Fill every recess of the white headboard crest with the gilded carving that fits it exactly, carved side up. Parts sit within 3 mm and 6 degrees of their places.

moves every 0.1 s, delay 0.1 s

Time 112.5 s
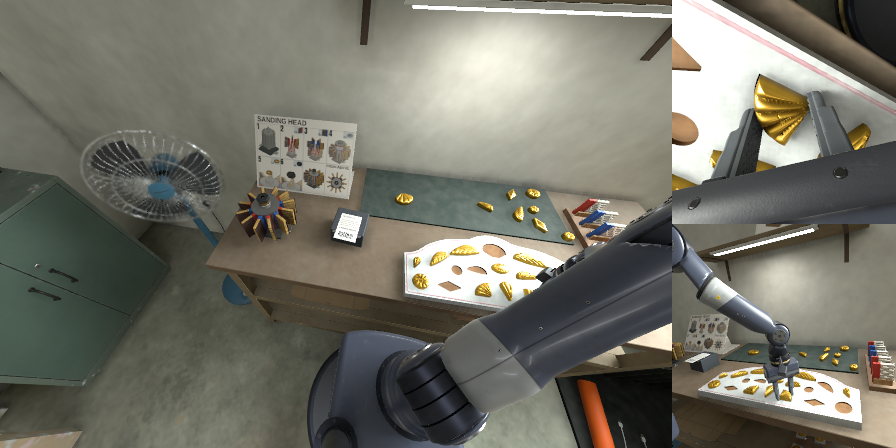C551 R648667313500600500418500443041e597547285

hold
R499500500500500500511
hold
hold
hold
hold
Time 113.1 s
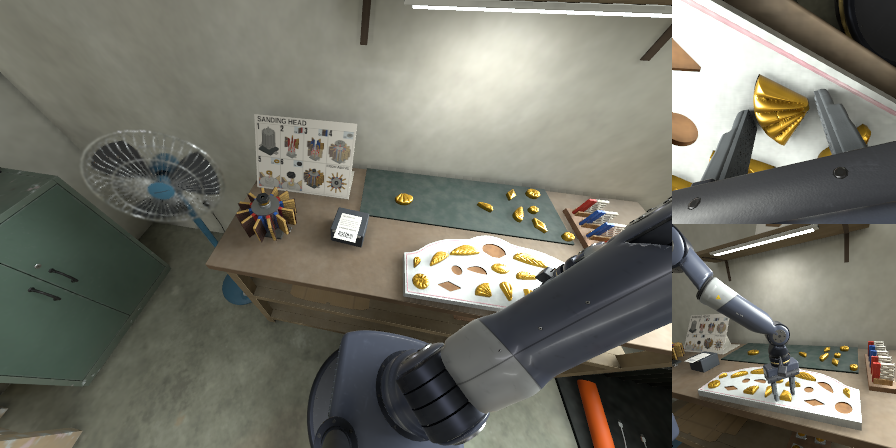C551 R648667313500600500418500443052e597547285

hold
R500494499
R500488499
R499484500
R498481502500499500500
R491479513500496500500
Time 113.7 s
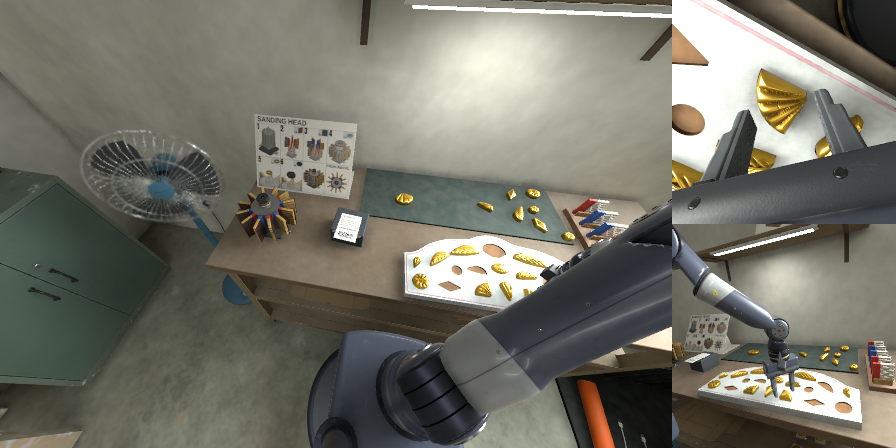C551 R648661313500600500418500442052e594544284

R482479526501493499500
R472486538500490498500
R466493547500488497520
R463498551500487497500
R463498550500485498500
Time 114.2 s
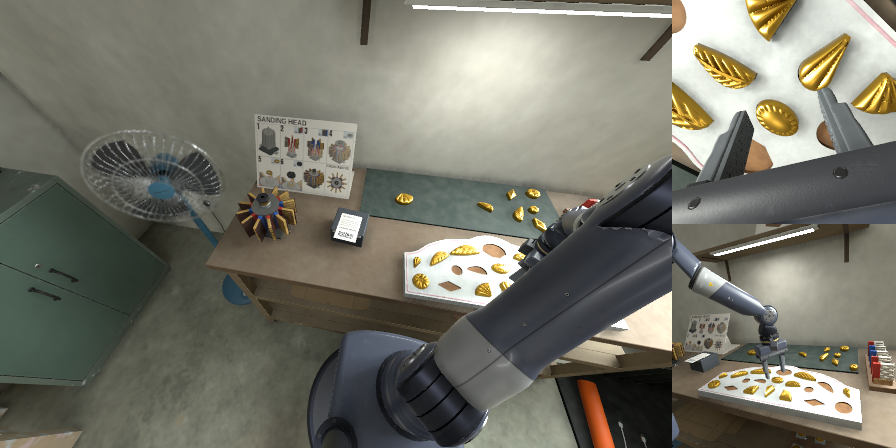C551 R633655334504600501431503428066e583541292

R464499550500484498500
R464500550500484497500
R464500550500484497500
R464500550500483497500
R464500550500483497500
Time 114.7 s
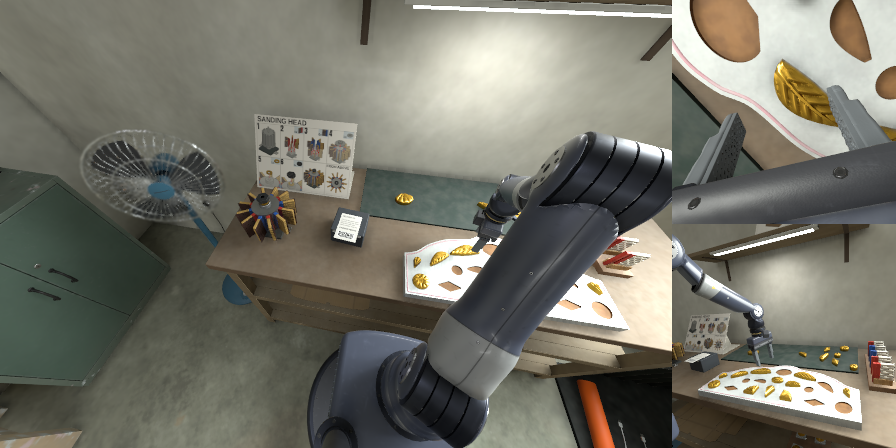C551 R614654362509600502457505410072e573544305

R464500551499483497500
R464500551499483496500
R464501551499483496500
R463501550499483497500
R464501549499484497500
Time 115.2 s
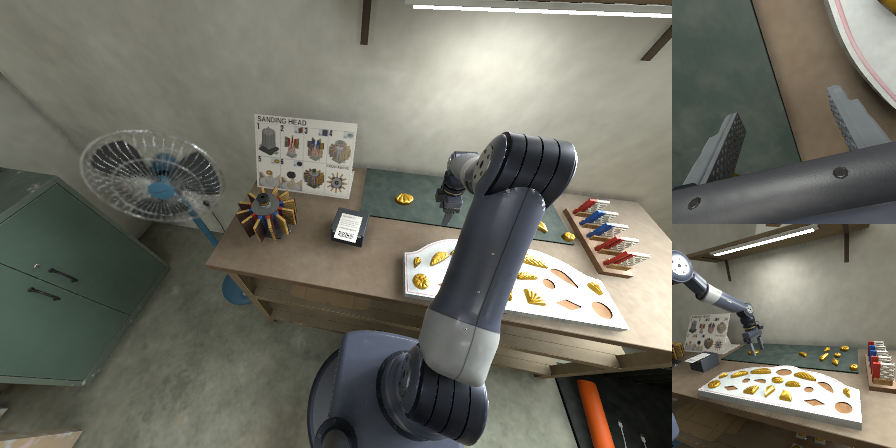C551 R594655390515599502488504401072e563553320

R464502550499485497500
R465503550499486497500
R466504549499488497500
R469506544499490498500
R478511529499492499500
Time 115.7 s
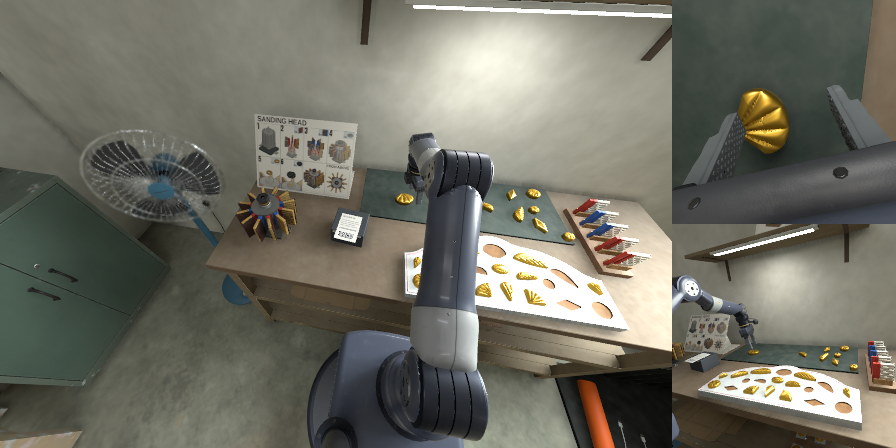C551 R575657417520598503512501401072e553572336

R490515514500495499500
R498510504
hold
hold
hold
hold
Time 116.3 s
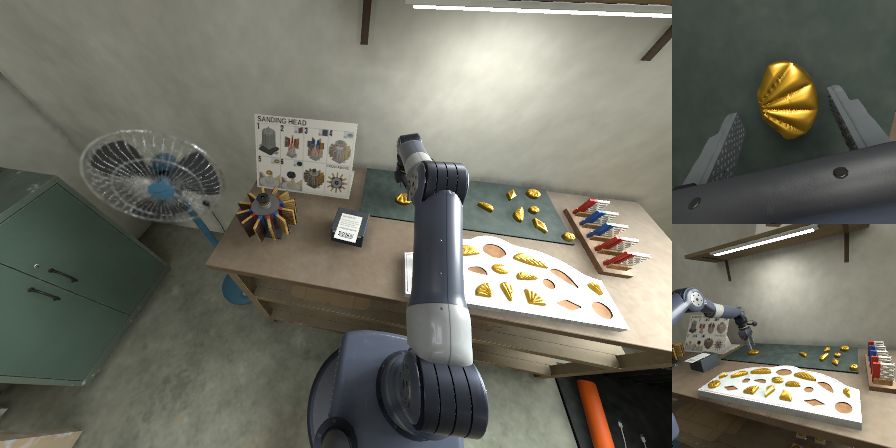C551 R572661421521598504517501401072e551577339

R501499498
R502499498
hold
hold
hold
R500504499500504500497
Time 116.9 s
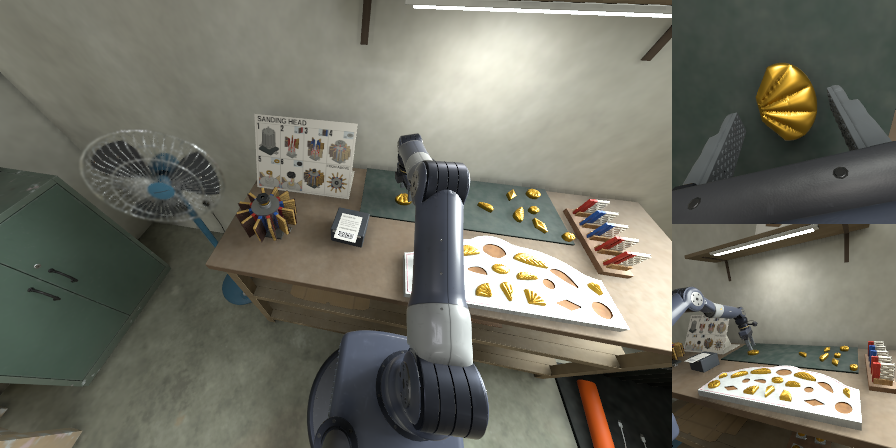C551 R573661420521598504517501401072e552577338

R500510499500507500500
R500513499500505500497
R500512498
R500510498500500500497
R500508499
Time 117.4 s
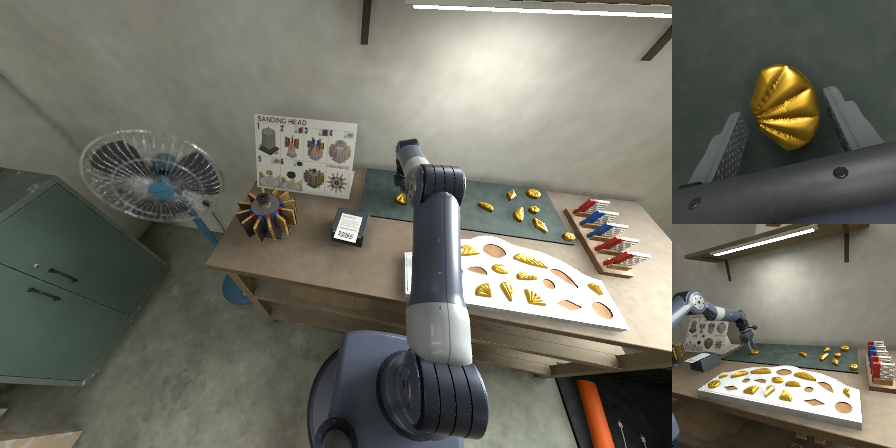C551 R573668420521598503510501401063e552581340

R500504499500500500497
R500502499
R500500499500500500497
hold
R500499499500500500497
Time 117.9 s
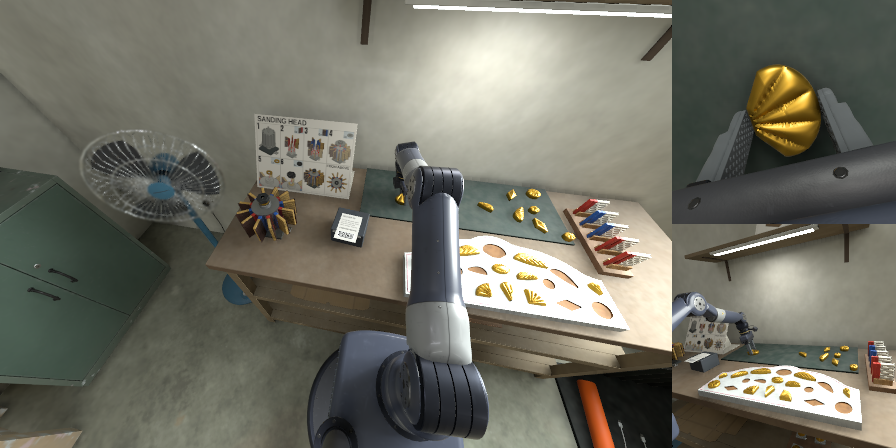C551 R572669420521598502510500400055e552582340

hold
R500498499500500500497
R501494499
R501488499
R500483499
R501480498501502501500
R508475492503513502500
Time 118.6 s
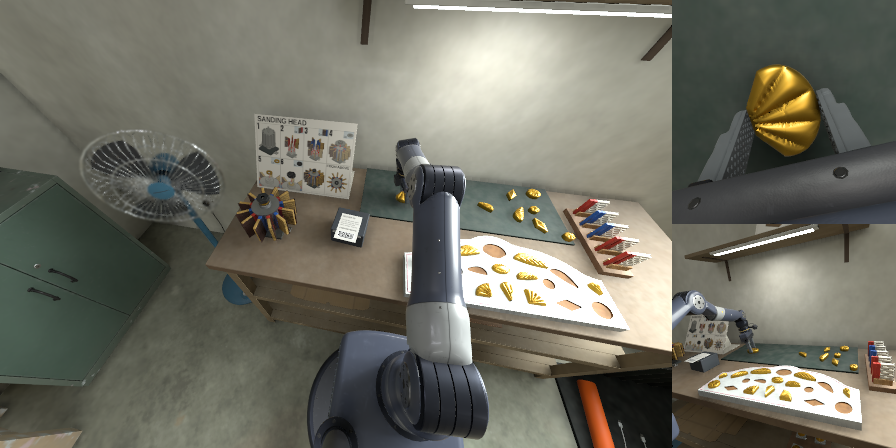C551 R572664420521598502510500400055e552578339

R517472483505526504500
R526478474506535505500
R531487469506539506500
R533492468506542506500
R531494468506543506500
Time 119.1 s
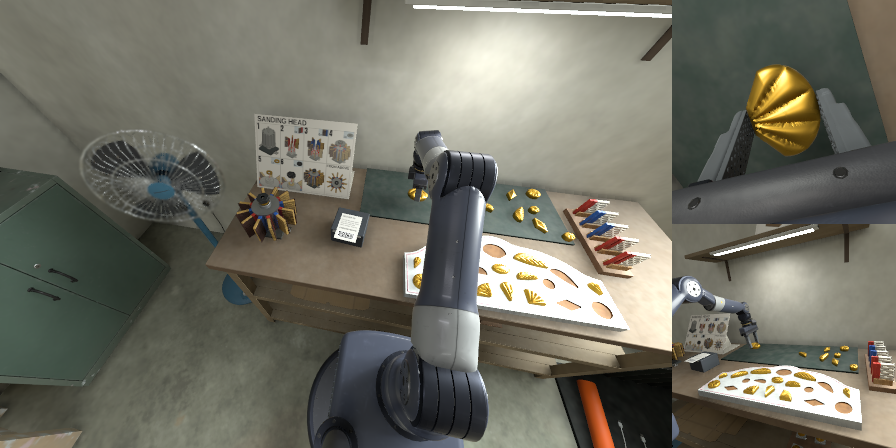C551 R584654409514599503454509412055e560564329

R529496470505543506500
R528497471503542507500
R527498472503543507500
R527498472502543506500
R526498473501543506500
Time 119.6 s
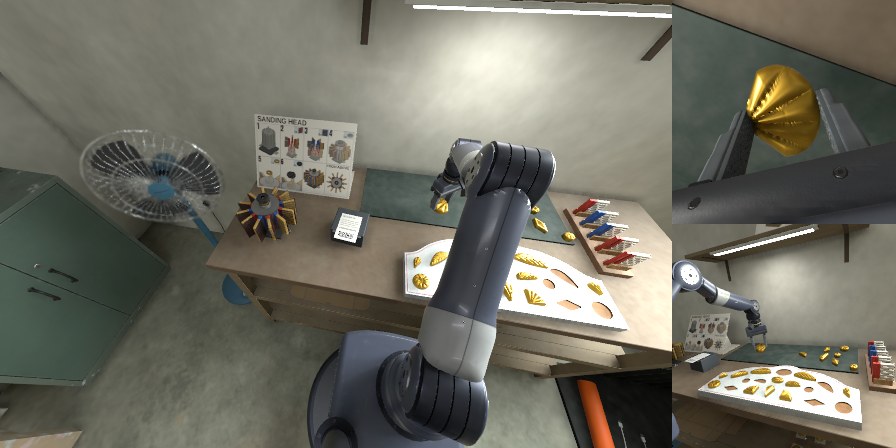C551 R600653393504600503404505474055e570556320

R527498473500543507500
R526499473499542507500
R527499473498543506500
R527499472497543506500
R527500471497543507500
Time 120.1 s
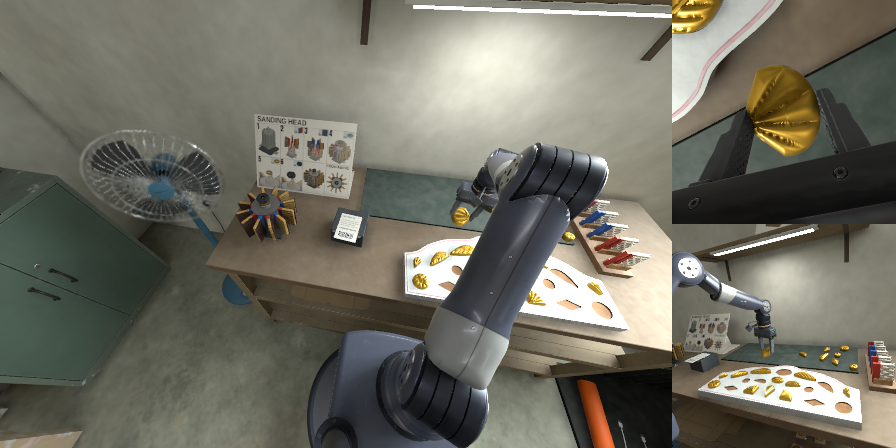C551 R613652380495600503411494545055e578554315

R529500470496543507500
R530499469495542506500
R532500468494542506500
R532503467494541506500
R528512472494537506500
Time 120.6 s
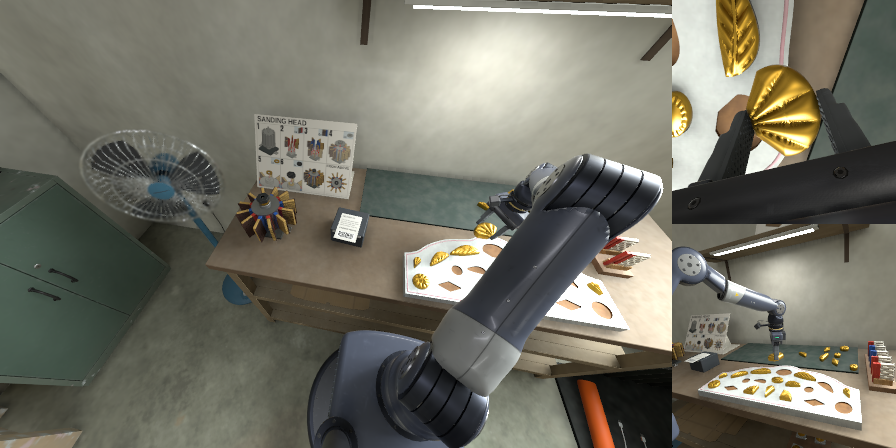C551 R631653363484599503480493598055e591555306

R520521479494531505500
R511522488496519503500
R503516496
R499508499
hold
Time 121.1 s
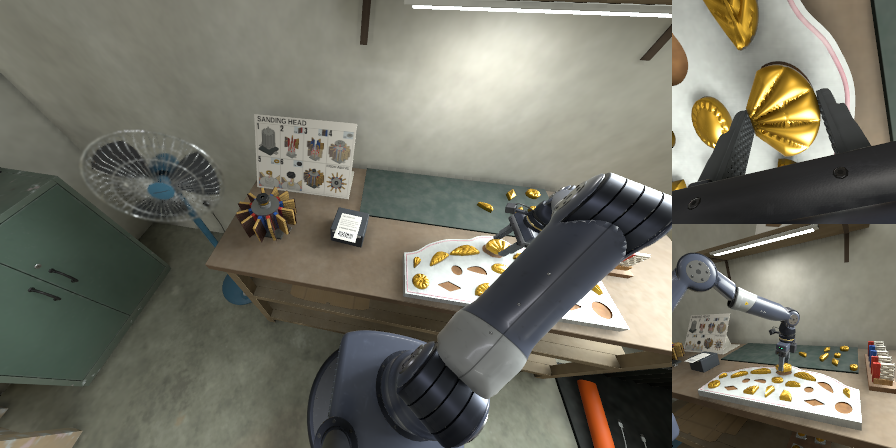C551 R638662355479598504518500598055e597561305

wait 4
R499499499
hold
R499499500
hold
hold
